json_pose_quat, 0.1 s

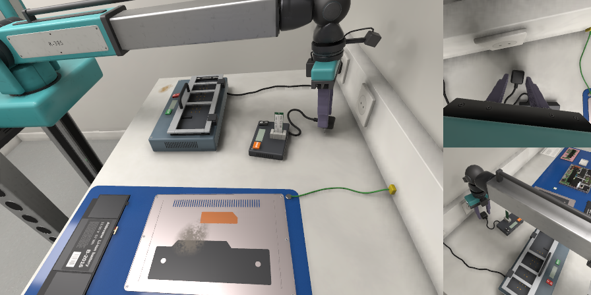R 958 -89 48, 11 -3 -99, -33 -94 -1, 49. Camera 793 -651 460, -17 72 -67, 99 12 -12
{"arm": {"position": [0.958, -0.089, 0.048], "rotation": [0.005, 0.984, -0.169, 0.058], "gripper": 0.049}}

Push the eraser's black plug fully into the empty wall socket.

{"arm": {"position": [0.959, -0.088, 0.045]}}
